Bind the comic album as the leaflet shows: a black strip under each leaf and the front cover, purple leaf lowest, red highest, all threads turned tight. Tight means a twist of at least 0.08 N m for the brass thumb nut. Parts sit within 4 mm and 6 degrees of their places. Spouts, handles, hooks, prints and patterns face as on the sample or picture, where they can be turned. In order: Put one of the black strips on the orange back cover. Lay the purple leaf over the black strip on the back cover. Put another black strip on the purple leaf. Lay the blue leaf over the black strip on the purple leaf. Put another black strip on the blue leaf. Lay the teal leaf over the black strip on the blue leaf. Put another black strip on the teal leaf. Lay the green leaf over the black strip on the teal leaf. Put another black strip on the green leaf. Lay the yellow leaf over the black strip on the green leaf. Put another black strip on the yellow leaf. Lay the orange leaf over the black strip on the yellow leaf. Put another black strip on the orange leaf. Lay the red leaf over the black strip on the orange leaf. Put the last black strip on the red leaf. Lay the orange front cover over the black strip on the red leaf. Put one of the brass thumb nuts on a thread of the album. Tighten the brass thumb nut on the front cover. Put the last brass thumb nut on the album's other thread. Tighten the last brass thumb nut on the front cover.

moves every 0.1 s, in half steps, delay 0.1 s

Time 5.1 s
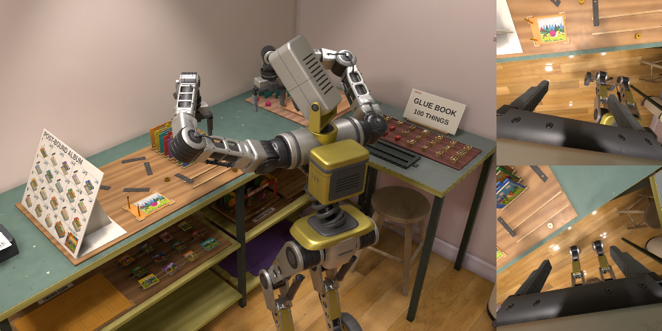C533 R517721702500600500590500543110e588677708 L448717632500600500590500543110e452682563

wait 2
R500500504500500502500
R499500508500500504500
R498500514501500506500
R498500520501500508500
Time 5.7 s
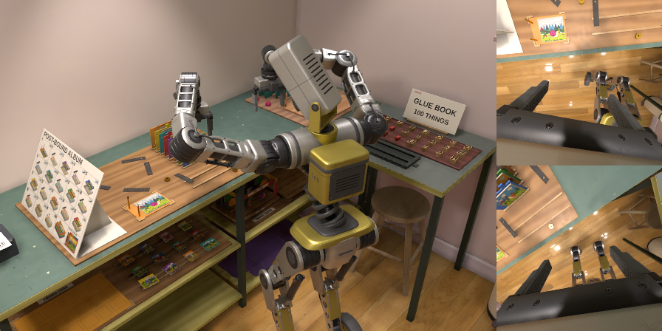C533 R517721704499600500590501543110e589677709 L448717632500600500590500543110e452682563

R497498526501500512500
R498498532500500514500e525504509
R498498536502500516500e529502507
R499498542504500519500e533506510
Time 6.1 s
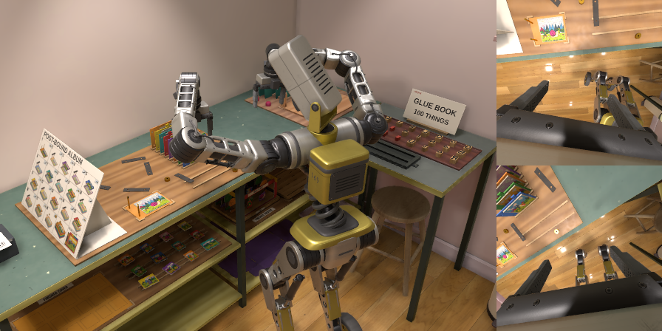C533 R516721710489599501590509543110e593678710 L448717632500600500590500543110e452682563

R500496548504500521500e539510513
R504496557505500523500e543512513
R505494561507500525500e547514511
R508492567509500525500e551516510
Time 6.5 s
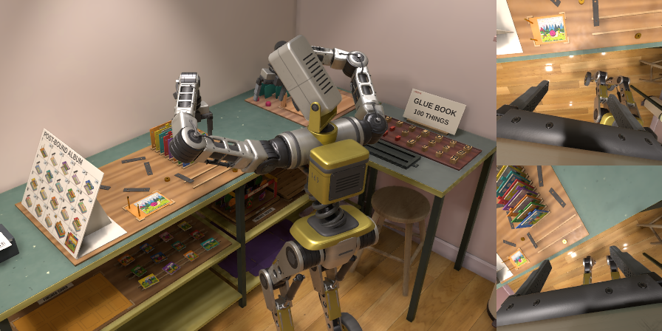C533 R517720721473596504587522543110e601680713 L448717632500600500590500543110e452682563

R514492572511500527500e555518510
R519490579515502528500e560520507
R527488584519502528500e562522505
R532488586521502529500e568526502
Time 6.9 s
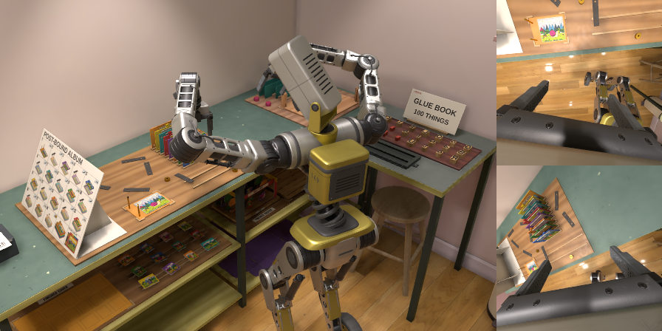C533 R520718737454588513582536546110e612684715 L448717632500600500590500543110e452682563

R540486589523502529500e568528500
R550484592525504529500e571530494
R562482594529504528500e576532489
R572484593533506526500e576536485
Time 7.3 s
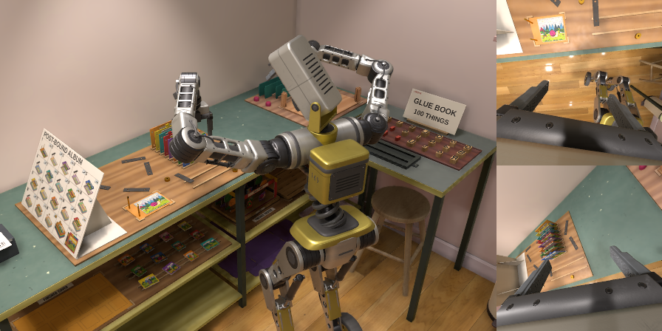C533 R529715757437573528574544551110e627690715 L448717632500600500590500543110e452682563

R582482590537508524500e577536479
R595482585540510521500e578536471
R606482579542510519500e577538465
R617484572545512515500e575542458
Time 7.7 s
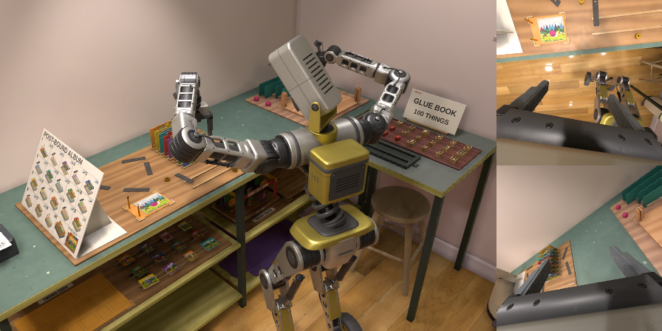C533 R548711776429550549569540560110e644698710 L448717632500600500590500543110e452682563

R628484563547514511500e574540450
R635482552551516510500
R642476541556520506500
R648470527562522503500
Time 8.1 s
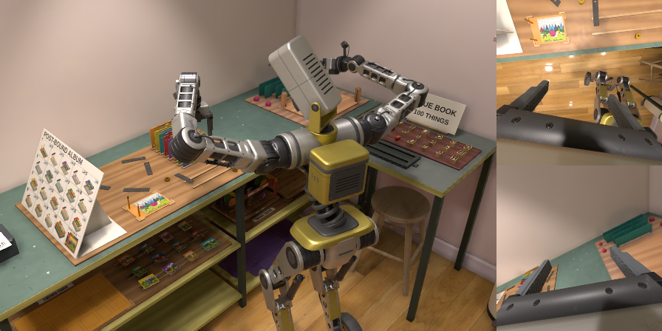C533 R576707789432521570573524564110e660707700 L448717632500600500590500543110e452682563

R638458512566520500500
R615444495569516498500
R587434478571508494500
R561430461574502490500
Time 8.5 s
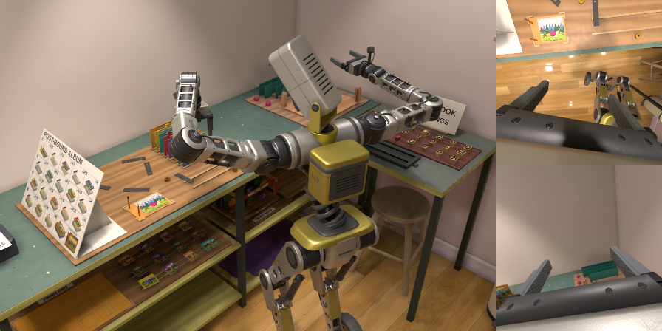C533 R603697790442483580581492558110e672715686 L448717632500600500590500543110e452682563

R532434445574496484500
R506440432575490474500
R485456422577484465500
R469476420575482456500
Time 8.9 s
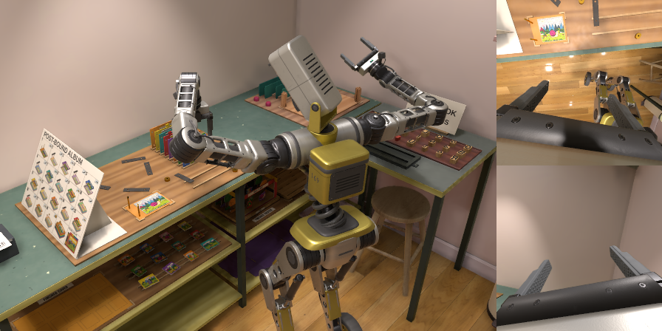C533 R609684778433453558574450545110e675717680 L448717632500600500590500543110e452682563

R464498429574484448500
R462518443571488444500
R467532458569494442500
R473542475569498442500
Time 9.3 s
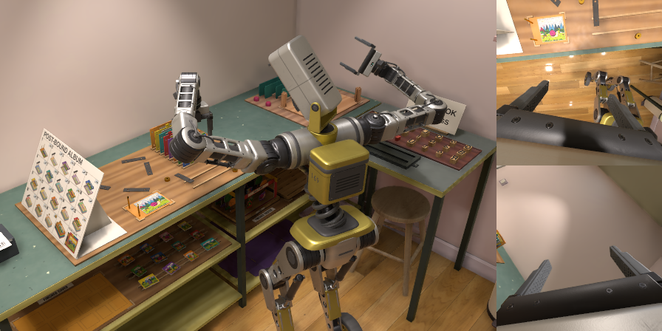C533 R602685764411462525542410512110e674716682 L448717632500600500590500543110e452682563

R481550490569500442500
R490556503567500441500
R498558514563500443500
R509560523559500442500
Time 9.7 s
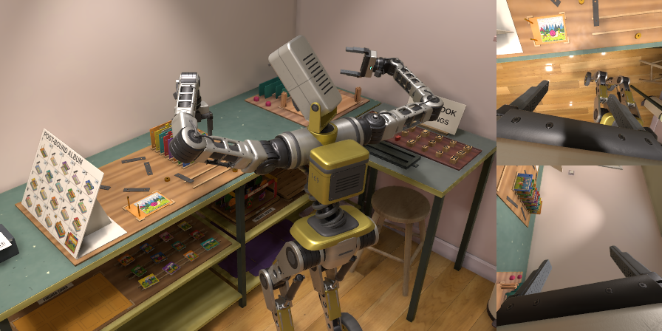C533 R598696762401494513501407463110e672714686 L448717632500600500590500543110e452682563

R519562528555500444500e485502522 Le500500498
R528562533551500443500e488504521
R538564539547500443500e488502521
R546554540543498445500e488498521
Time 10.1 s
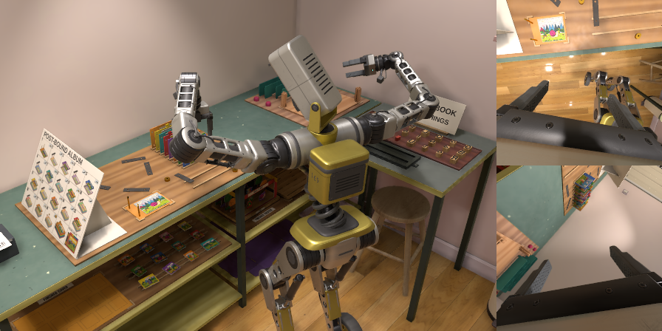C533 R603709768406530517467436430110e669714691 L448717632500600500590500543110e452682563

R554554540536498446500e488498521
R560552539530498447500e488500519
R564548538524498448500e486502518
R567544534520498450500e486500518
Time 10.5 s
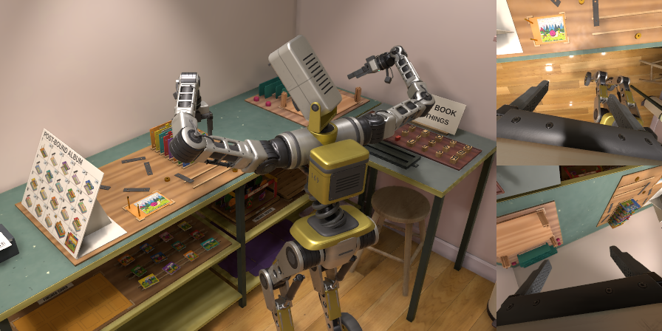C533 R615720777423558527451473417110e666714695 L448717632500600500590500543110e452682563

R569538530518498452500e488502519
R571534526513498453500e488502517
R570532522507498457500e486500515
R570528518505498458500e486500515
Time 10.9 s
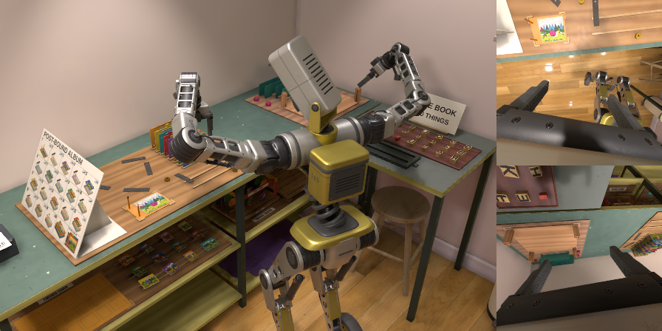C533 R630728783447578533448501414110e663715698 L448717632500600500590500543110e452682563

R569526512503498460500e488502513
R566522508500500464500e490502513
R562518503498500468500e490500513
R558518501495500469500e491500511
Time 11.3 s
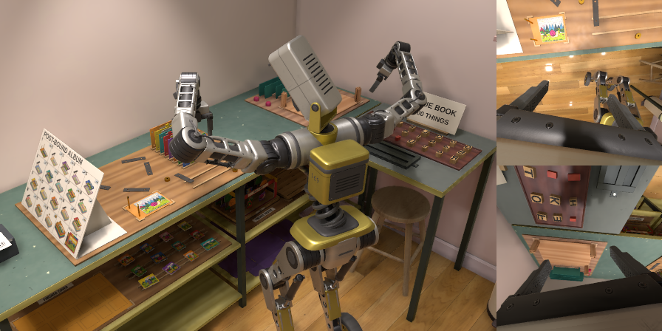C533 R644733785470589534452516414110e660715701 L448717632500600500590500543110e452682563

R555516498493500471500e489500511
R549512496493500475500e491502509
R545510493493500477500e491502509
R541510491492500479500e495504507
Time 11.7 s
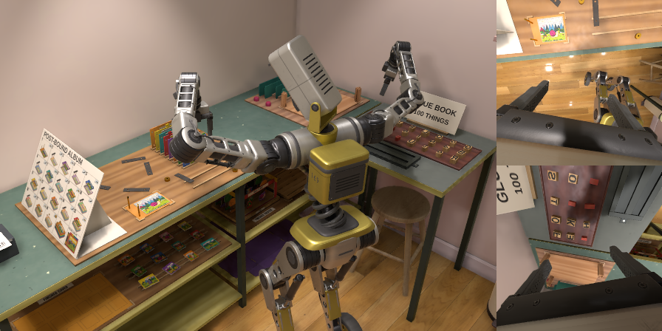C533 R656736785488595529456522413110e658715703 L448717632500600500590500543110e452682563

R537508490492500481500
R533506492492500485500
R527504491493500487500
R523504491493500489500e495504506
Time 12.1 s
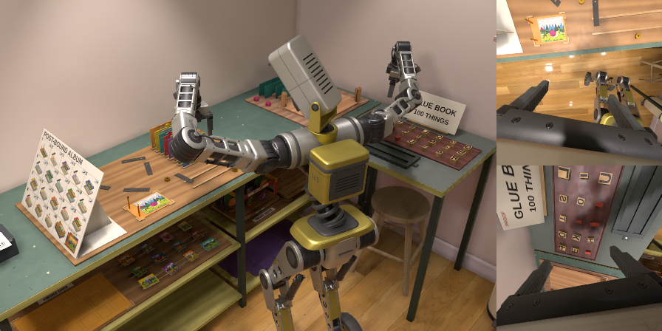C533 R663738783501597524459522411110e656715704 L448717632500600500590500543110e452682563

R519504492495500491500
R515504496495500491500
R513502495497502494500
R506502497496502498500
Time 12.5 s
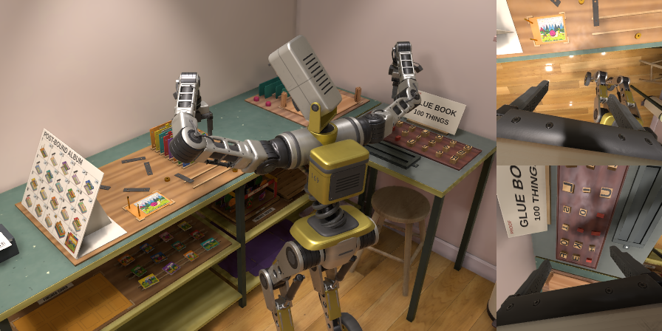C533 R667739782508598520461521410110e655715705 L448717632500600500590500543110e452682563

R504502498498500498500
R500500500
hold
hold
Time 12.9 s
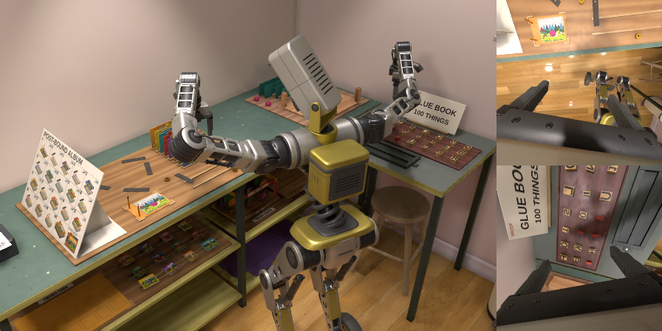C533 R668739781509598519461521410110e655715705 L448717632500600500590500543110e452682563

hold
B500500501
B500500505
B500500512
B500500519
B500500526
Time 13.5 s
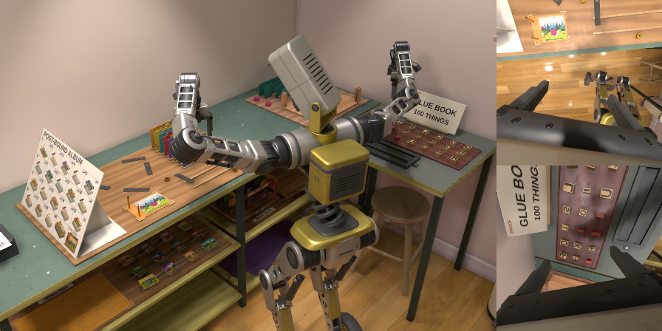C533 R665739783508598519462521410110e654715707 L448717631500600500589500545110e453682561

R498500502 B500500533
L500500498 B500500539
B500500545
R498498500 B501500551
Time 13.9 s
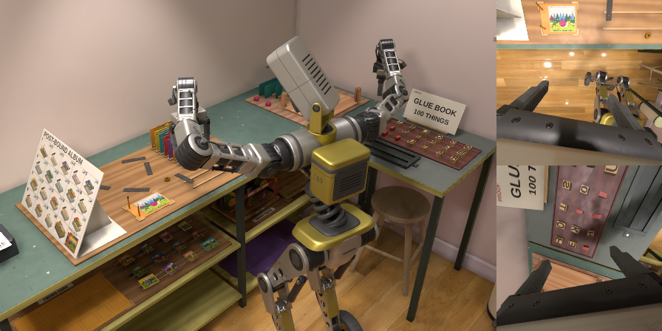C533 R648739792506598520471521407110e644715715 L447717619500600500585500553110e458682551

B501500557
R498500502 B500500562
B500500567
L500500498 B500500571
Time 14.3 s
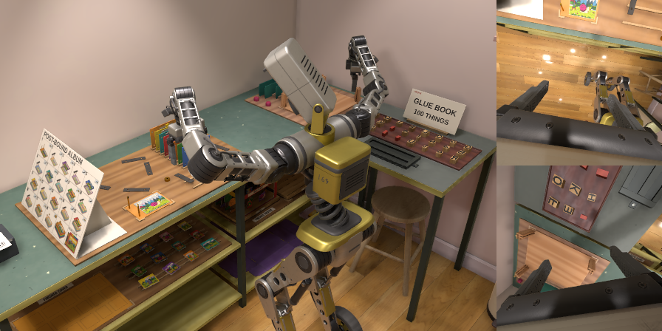C533 R616739804503598520487521403110e625715727 L447717600500600500575500567110e470682534

B500500574
B500500577
B501500580
R498500500 B501500583
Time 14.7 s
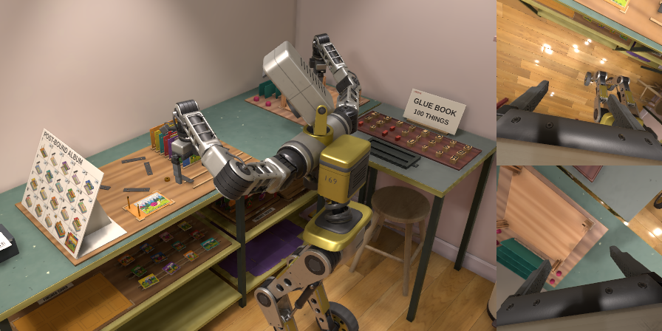C533 R573739811499598521509521403110e598715738 L453717575500600500558500581110e489682516

B501500584
L500500498 B500500584
B500500584
B500500584
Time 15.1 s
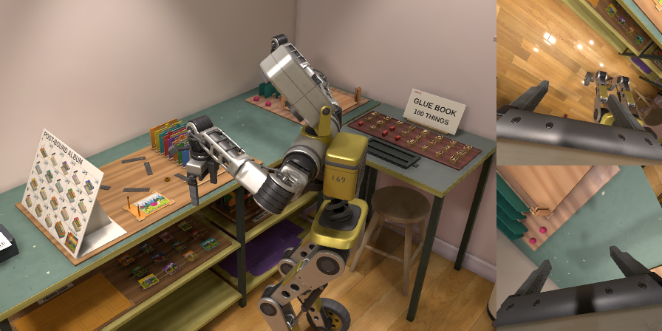C533 R522739807493598520533521408110e565715744 L466717548500600500536500593110e516683500

B501500584
B501500582
B500500580
B500500577
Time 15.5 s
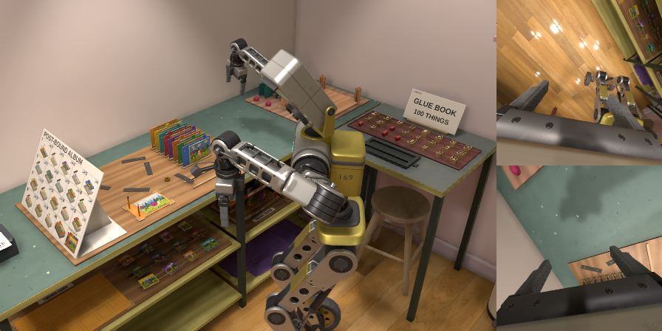C533 R474739791489598517555521419110e532715740 L485717526500600500511500599110e545683492

B500500574
B500500570
B500500565
R502500502 B501500561
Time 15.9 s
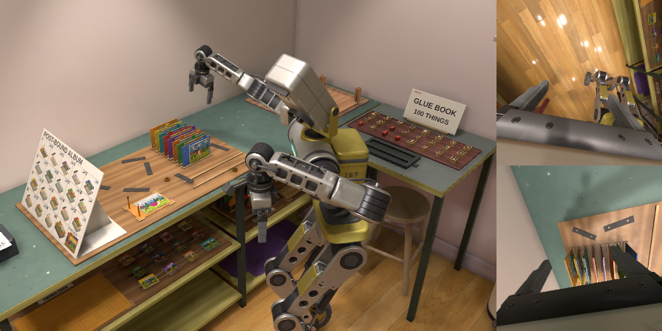C533 R437739767485598514572521434110e504715730 L506717511500600500489500599110e573683492

R502500502 L500500502 B501500556
B500500550
B500500544
L500500500 B500500538
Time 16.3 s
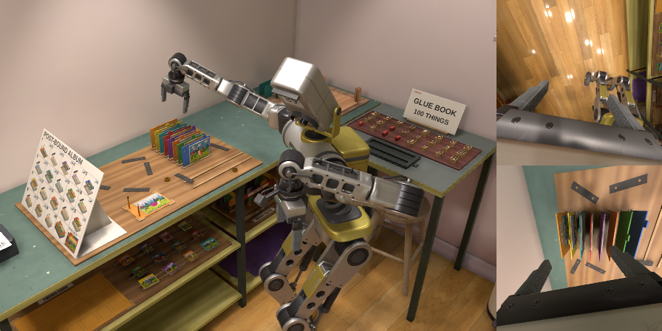C533 R412739743483598512582521447110e485715718 L524717503500600500472500596110e593682495

R500500502 L498500500 B500500531
B500500525
R502500502 B500500518
R502500502 L498500500 B500500511
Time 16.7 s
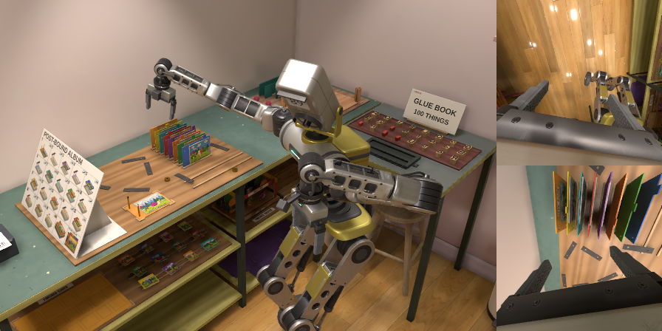C533 R400739728482598510587521455110e475715710 L535717500500600500462500593110e604682499

B501500504
B506500500
B516500500
B527500501
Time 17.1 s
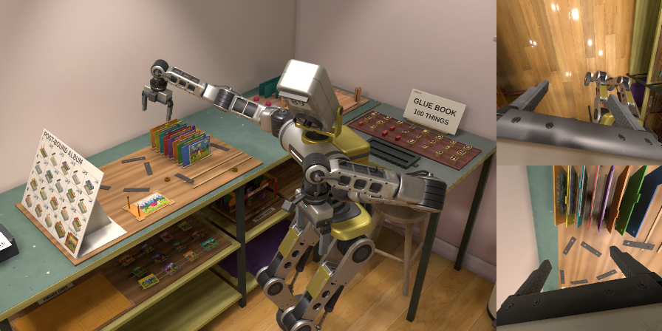C533 R398739725481598510588521457110e473715709 L536717499500600500461500592110e606682499

B537500502
B546500502
B553500502
B559500502
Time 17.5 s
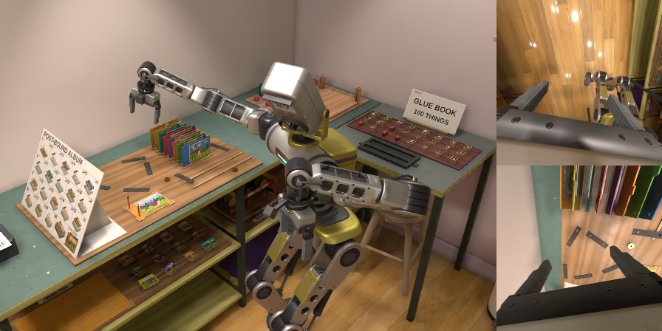C533 R384739718481598509588521457110e459715702 L523717493500600500460500592110e592682494

B564500502
B567500502
B567500502
B566500502
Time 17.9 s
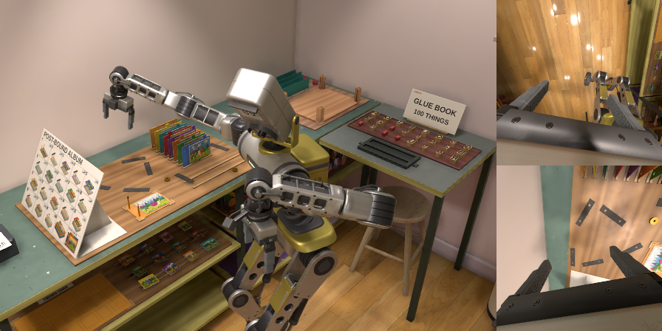C533 R358739707481598509588521458110e433715691 L499717482500600500460500592110e568682483

B564501502
B560501502
B555500502
B548500502
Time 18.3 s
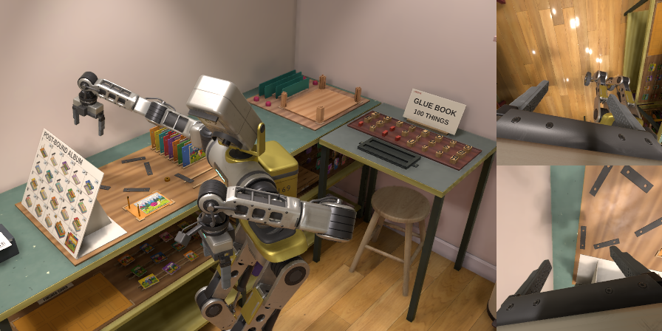C533 R331739694481598509588521458110e407715679 L474717470500600500459500591110e543682472

B539500502
B529500501
B519500501
B509500500
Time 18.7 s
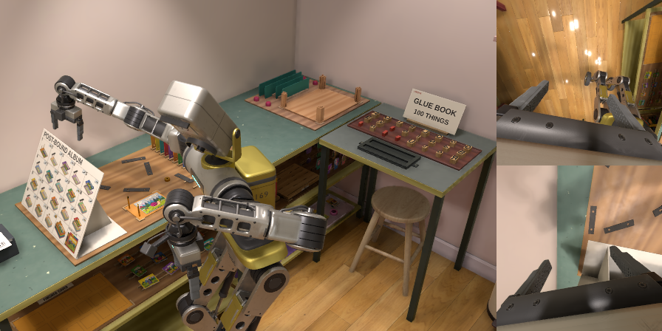C533 R315739686481598509589521459110e390715671 L458717463500600500459500591110e528682465

hold
hold
hold
hold
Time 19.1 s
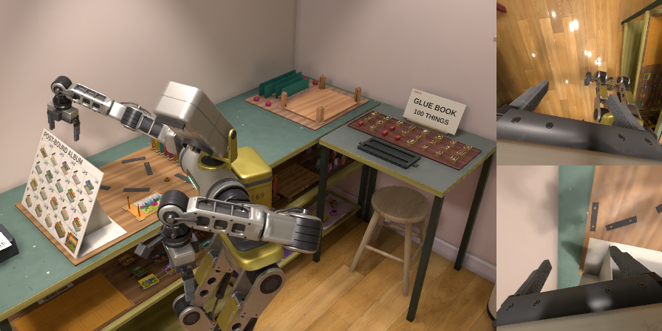C533 R313739685481598509589521459110e388715670 L456717462500600500459500591110e526682464

R504512504498502500460
R511528509494504499460
R520550516490508499460
R529570524486512496460
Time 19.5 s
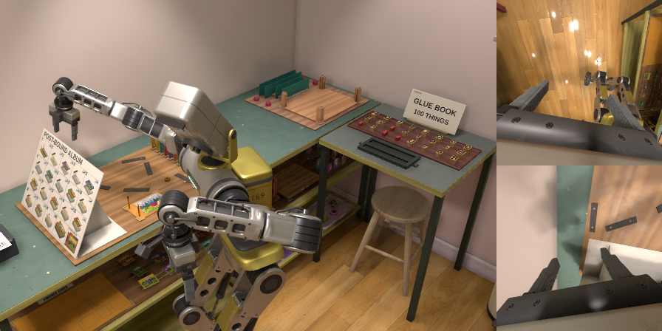C533 R314742686482598508588520457070e390716672 L456717462500600500459500591110e526682464

R531588526484514496500
R528598523482514496500
R522604517480514496500
R517604510480516496500
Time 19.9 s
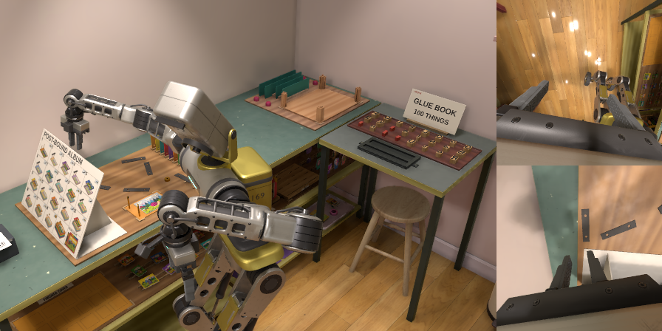C533 R320760691485599498584512447030e398721679 L456717462500600500459500591110e526682464

R509598505482516496500
R506588503486512498500
R502566500490508499500
R502540500492506499500
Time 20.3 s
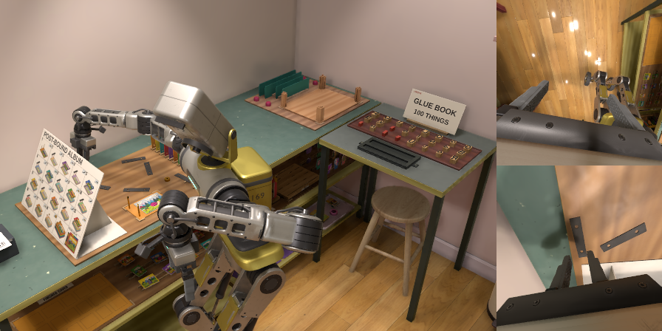C533 R322781693486598487578503437030e399725680 L456717462500600500459500591110e526682464

R500518498
hold
hold
R500514500
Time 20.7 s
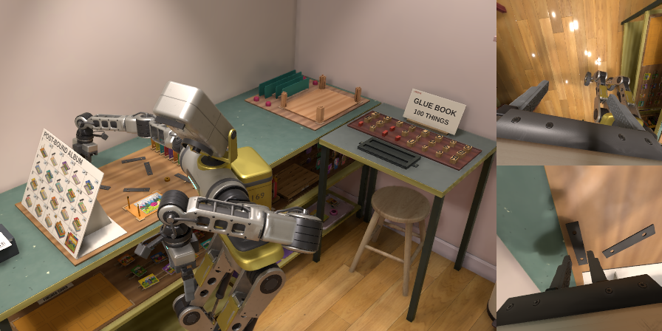C533 R323787693486598484576500435030e399727679 L456717462500600500459500591110e526682464

R500530500
R500536498
R500532498
R502520500
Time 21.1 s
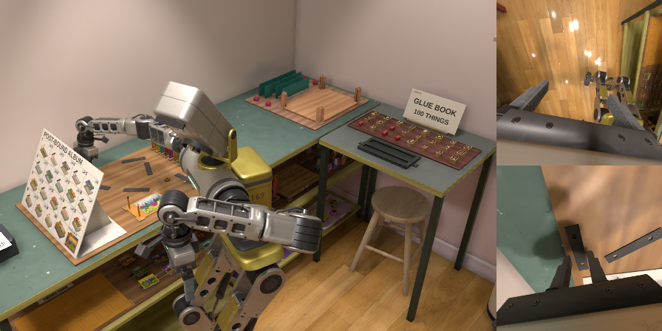C533 R323792692486598484576500435030e398729678 L456717462500600500459500591110e526682464

hold
hold
R500502500502500500487
hold
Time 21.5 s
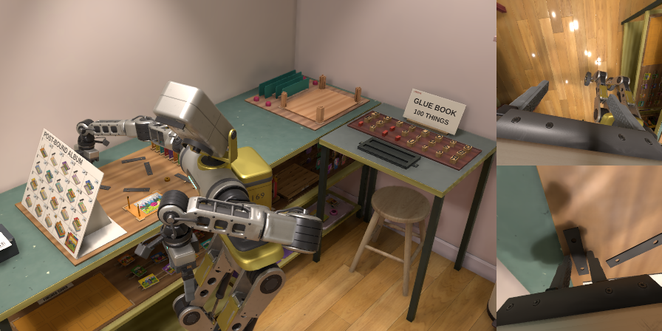C533 R323794692486598484576500435030e398730678 L456717462500600500459500591110e526682464

hold
hold
R498502502500500500493
R498502502500500500504
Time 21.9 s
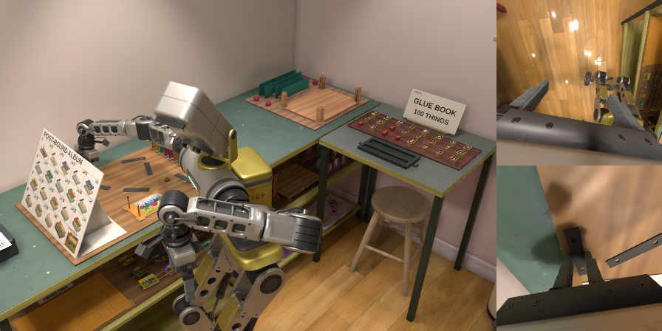C533 R323794692486598485576501435022e398730678 L456717462500600500459500591110e526682464

hold
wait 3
R500488498
R505474494500498500500
R518464484500490500500
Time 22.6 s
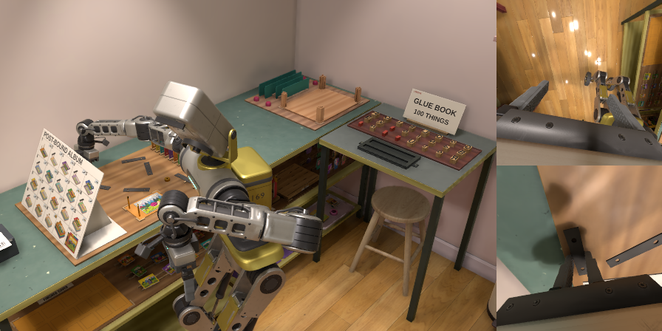C533 R323793692486598485576500435022e398730678 L456717462500600500459500591110e526682464

R532462467500482500500
R548468447500474500500
R562476435498466498500
R567482429498462498500
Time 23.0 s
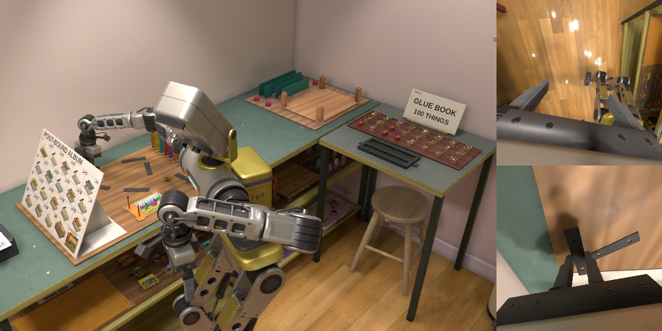C533 R329786686488598484583501445022e407721686 L456717462500600500459500591110e526682464

R569482429498462500500
R568482431498464500500
R566482433498464498500
R562484435498462498500
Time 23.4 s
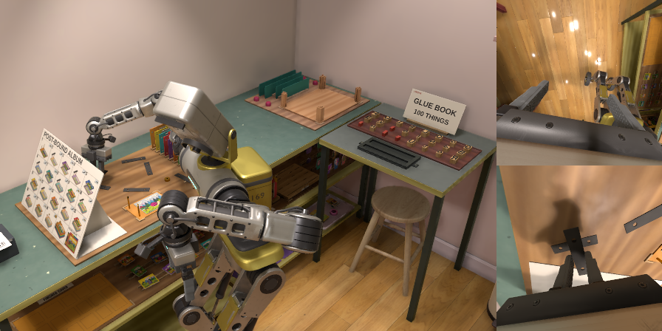C533 R344782671493598481595501470022e416706690 L456717462500600500459500591110e526682464

R559484438500462500500
R557486442500464500500e522478503
R555486444498464500500e518486502
R553488446498464500500
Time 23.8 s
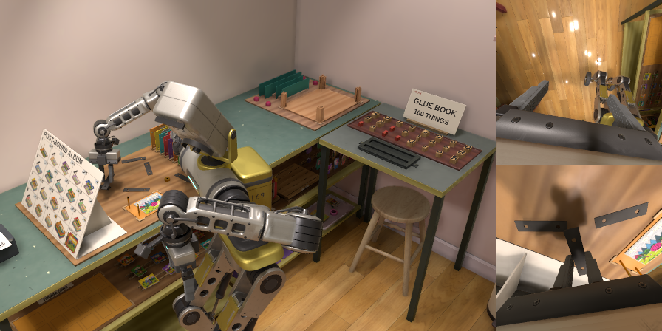C533 R357779657499598480600500497022e421699690 L456717462500600500459500591110e526682464

R552490448500464498500
R550490449500464498500
R548492451500462500500
R545492455500462500500
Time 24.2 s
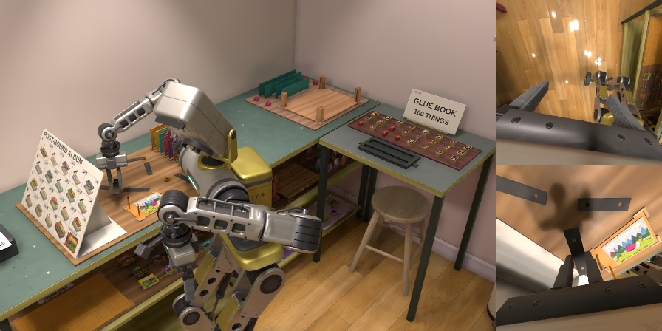C533 R369776646505598480597500524022e424696691 L456717462500600500459500591110e526682464

R543494457498464500500
R541496456498464500500
R541496456500464498500
R541500458500466498500
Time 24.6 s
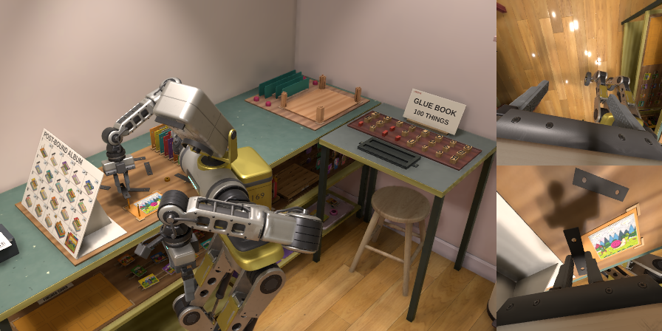C533 R378775636510598482587500550022e424696691 L456717462500600500459500591110e526682464

R538506464500468500500
R527514473500476500500
R516518486500488500500
R507514493498496500500
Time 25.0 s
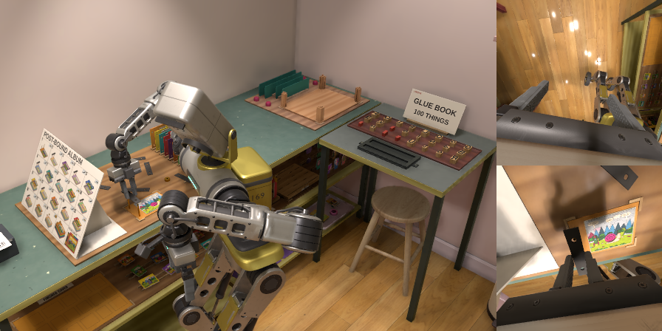C533 R386776629514598485573500568022e421700690 L456717462500600500459500591110e526682464

hold
R500500500
hold
hold
hold
